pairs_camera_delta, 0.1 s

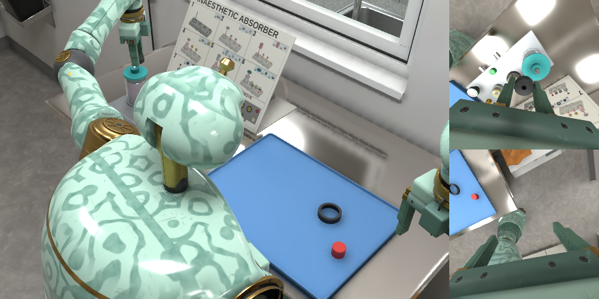R 311 153 785, 0 76 66, 55 55 -63, 110. L -246 -260 1494, 2 76 65, 12 -65 75, 35. Base. Camera 993, 0 -75 -66

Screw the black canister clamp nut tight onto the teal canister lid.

R: position x=+0 y=+0 z=+0 | L: position x=-14 y=-14 z=+18 rotation rx=+0.5 ry=-4.5 rz=-2.6 grip=-11
